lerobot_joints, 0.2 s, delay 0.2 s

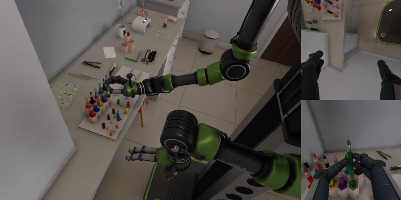R joints -8 -10 73 121 -37 -36, 563 -117 146, 99 -1 -10, -1 -100 0, 7, tips 0 -13 145, 12 12 147, -12 11 147. L joints 1 -42 140 0 -110 0, 246 222 206, 47 0 -88, -88 0 -47, 126, tips 0 75 145, 12 -74 147, -12 -74 147. Torso joints 740. Base. Camera 230 464 785, 13 -65 -75, -95 -31 11
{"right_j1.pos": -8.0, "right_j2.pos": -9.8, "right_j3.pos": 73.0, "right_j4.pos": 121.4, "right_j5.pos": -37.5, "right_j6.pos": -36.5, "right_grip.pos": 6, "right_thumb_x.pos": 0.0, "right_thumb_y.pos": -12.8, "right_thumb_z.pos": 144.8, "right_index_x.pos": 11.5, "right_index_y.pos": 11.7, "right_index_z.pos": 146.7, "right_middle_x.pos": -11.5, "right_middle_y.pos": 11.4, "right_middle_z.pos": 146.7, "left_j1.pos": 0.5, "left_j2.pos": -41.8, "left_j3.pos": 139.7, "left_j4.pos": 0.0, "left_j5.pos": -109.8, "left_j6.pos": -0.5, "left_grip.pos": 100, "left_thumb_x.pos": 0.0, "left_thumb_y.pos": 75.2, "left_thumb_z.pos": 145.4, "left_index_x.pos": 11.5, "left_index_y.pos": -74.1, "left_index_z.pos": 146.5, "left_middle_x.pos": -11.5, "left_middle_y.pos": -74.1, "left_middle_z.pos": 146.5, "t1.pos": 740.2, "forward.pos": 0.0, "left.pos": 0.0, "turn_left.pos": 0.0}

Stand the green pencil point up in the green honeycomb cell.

{"right_j1.pos": -8.1, "right_j2.pos": -8.9, "right_j3.pos": 70.2, "right_j4.pos": 123.2, "right_j5.pos": -38.2, "right_j6.pos": -38.9, "right_grip.pos": 0, "right_thumb_x.pos": 0.0, "right_thumb_y.pos": -2.6, "right_thumb_z.pos": 140.7, "right_index_x.pos": 11.5, "right_index_y.pos": 3.2, "right_index_z.pos": 143.2, "right_middle_x.pos": -11.5, "right_middle_y.pos": 2.9, "right_middle_z.pos": 143.3, "left_j1.pos": 0.5, "left_j2.pos": -41.8, "left_j3.pos": 139.7, "left_j4.pos": 0.0, "left_j5.pos": -109.8, "left_j6.pos": -0.5, "left_grip.pos": 100, "left_thumb_x.pos": 0.0, "left_thumb_y.pos": 75.2, "left_thumb_z.pos": 145.4, "left_index_x.pos": 11.5, "left_index_y.pos": -74.1, "left_index_z.pos": 146.5, "left_middle_x.pos": -11.5, "left_middle_y.pos": -74.1, "left_middle_z.pos": 146.5, "t1.pos": 740.2, "forward.pos": 0.0, "left.pos": 0.0, "turn_left.pos": 0.0}
